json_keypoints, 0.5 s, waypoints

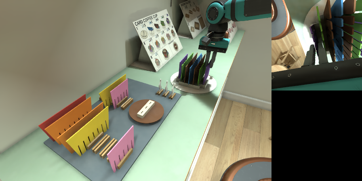R 433 -337 109, 0 0 -100, 98 -22 0, 10. Camera 502 420 462, 31 -76 -57, -94 -34 -5
{"arm": {"points": [432.9, -336.7, 229.4, 417.9, -333.8, 109.5, 447.2, -340.4, 109.4]}}

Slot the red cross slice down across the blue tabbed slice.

{"arm": {"points": [434.1, -336.2, 252.2, 419.1, -333.0, 132.2, 448.4, -339.7, 132.1]}}
